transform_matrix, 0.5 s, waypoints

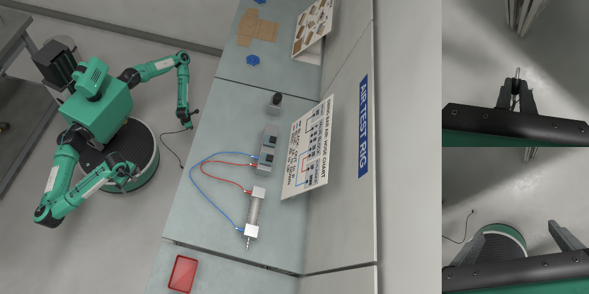R 462 -277 805, 14 1 -99, 1 -100 -1, 110. L 426 357 403, 18 19 -96, 70 -71 -1, 14. Base. Camera 1002 -561 2177, -16 44 -89, 88 46 7
right matrix: 0.991 0.008 0.135 0.462 0.007 -1.000 0.008 -0.277 0.135 -0.007 -0.991 0.805; gripper: 0.110
left matrix: 0.686 0.703 0.185 0.426 0.677 -0.711 0.190 0.357 0.265 -0.005 -0.964 0.403; gripper: 0.014
base: 0.000 0.000 0.000

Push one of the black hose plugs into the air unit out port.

right matrix: 0.991 0.008 0.136 0.462 0.007 -1.000 0.008 -0.277 0.136 -0.007 -0.991 0.805
left matrix: 0.844 0.442 0.303 0.437 0.414 -0.897 0.153 0.317 0.340 -0.004 -0.940 0.598; gripper: 0.000
